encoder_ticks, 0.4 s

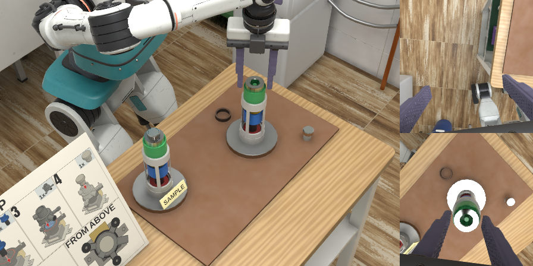R joints 124 24 -111 83 -59 89 122, 488 -116 210, 0 0 -100, 93 37 0, 55. L joints 121 45 -95 99 114 -103 55, 430 220 242, 0 0 -100, 0 -100 0, 128. Torso joints 302. Base. Camera 864 -1067 1191, -32 58 -75, 89 46 -2
3460,2316,790,2993,1380,3059,3432,55,3426,2565,964,3173,3349,874,2678,128,302,0,0,2048

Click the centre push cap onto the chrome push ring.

3452,2230,808,2818,1395,3125,3366,55,3425,2565,964,3172,3349,875,2676,128,302,0,0,2048
